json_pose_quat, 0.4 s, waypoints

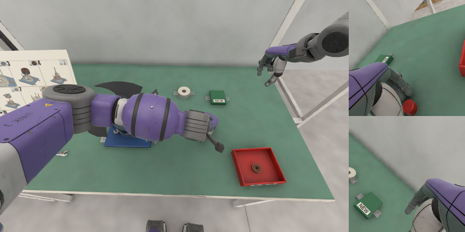R 530 -268 202, 0 0 -100, 97 23 0, 22, tips 15 21 124, 15 73 126, 7 43 74, -10 40 66. L 396 -99 17, 0 0 -100, -85 53 0, 39, tips 15 -20 124, 24 -74 125, 6 -74 125, -10 -40 66. Base. Head 4 55. Camera 114 5 538, 57 4 -82, 8 -100 0
{"right": {"position": [0.530, -0.268, 0.202], "rotation": [0.001, 0.621, 0.783, -0.001], "gripper": 0.022, "thumb": [0.015, 0.021, 0.124], "index": [0.015, 0.073, 0.126], "middle": [0.007, 0.043, 0.074], "ring": [-0.010, 0.040, 0.066]}, "left": {"position": [0.396, -0.099, 0.017], "rotation": [0.000, 0.484, -0.875, 0.000], "gripper": 0.039, "thumb": [0.015, -0.020, 0.124], "index": [0.024, -0.074, 0.125], "middle": [0.006, -0.074, 0.125], "ring": [-0.010, -0.040, 0.066]}, "base": [0.000, 0.000, 0.000], "head": [0.075, 0.962]}

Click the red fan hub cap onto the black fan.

{"right": {"index": [0.015, 0.072, 0.126], "middle": [0.007, 0.044, 0.073]}, "left": {"position": [0.396, -0.099, 0.018], "gripper": 0.019, "thumb": [0.015, -0.028, 0.124], "index": [0.024, -0.061, 0.125], "middle": [0.006, -0.064, 0.125]}}
